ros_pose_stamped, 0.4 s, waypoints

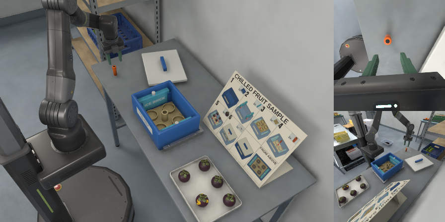R 469 287 121, 0 -1 -100, 99 -13 0, 51. Base. Camera -70 -905 1130, 40 54 -74, 80 -60 0
pose: {position: {x: 0.4690, y: 0.2874, z: 0.1210}, orientation: {x: 0.750, y: 0.661, z: -0.004, w: 0.002}}
gripper: {position: 0.0506}
base: {forward: 0.0000, left: 0.0000, turn_left: 0.000}

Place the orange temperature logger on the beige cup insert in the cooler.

pose: {position: {x: 0.4686, y: 0.3128, z: 0.1168}, orientation: {x: 0.750, y: 0.661, z: 0.001, w: -0.001}}
base: {forward: 0.0000, left: -0.0001, turn_left: 0.000}
